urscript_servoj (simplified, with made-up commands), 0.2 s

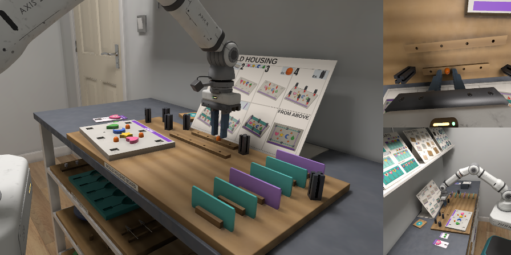R joints -18 46 81 0 53 3, 662 194 51, 0 -1 -100, -27 96 0, 25. Torso joints 449. Camera 241 -497 305, 41 86 -29, 90 -43 2
servoj([-0.3132, 0.8063, 1.4140, -0.0061, 0.9237, 0.0462])
rq_move(196)
set_torso([0.449])

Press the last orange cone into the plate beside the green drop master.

servoj([-0.3139, 0.8178, 1.4171, -0.0061, 0.9085, 0.0469])
